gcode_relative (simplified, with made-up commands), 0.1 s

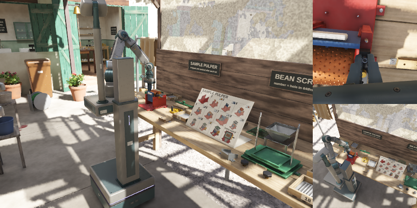R 91 -376 139, 0 0 -100, 98 20 0, 9. Base. Camera -1582 695 652, 78 -54 -31, -57 -82 0

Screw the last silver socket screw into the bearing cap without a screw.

G91 G1 X0.5 Y0.3 Z-0.1 A0.0 B-0.1 C-3.2 S0.0
